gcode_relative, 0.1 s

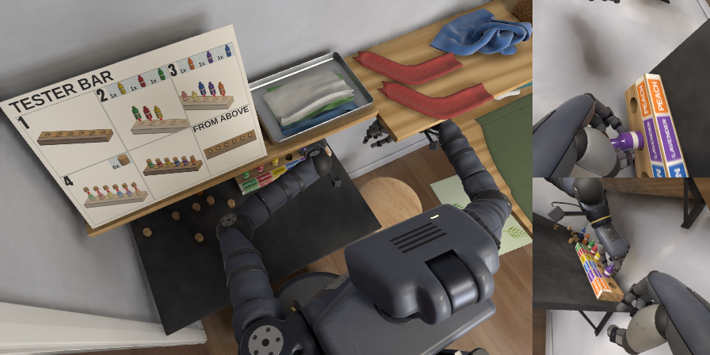R 469 -386 73, 16 50 -85, 52 69 50, 10, tips 15 29 124, 15 65 125, 6 43 74, -10 40 66, -21 39 60. L 570 -183 58, 56 24 -80, -41 91 -2, 11, tips 15 -28 124, 15 -64 125, 6 -45 62, -11 -43 56, -22 -42 51. Base. Camera 98 219 1085, 38 -20 -90, -47 -88 0

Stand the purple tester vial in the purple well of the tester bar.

T2 G91 G1 X0.0 Y0.0 Z0.0 A0.0 B0.0 C0.0 S0.0
